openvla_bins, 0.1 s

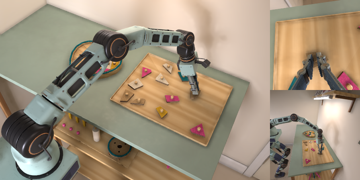R 281 -5 1254, 32 71 63, -34 70 -63, 13. Base. Camera 974, 4 -66 -75

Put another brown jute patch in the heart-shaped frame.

126 121 122 128 126 125 0 128 128 128
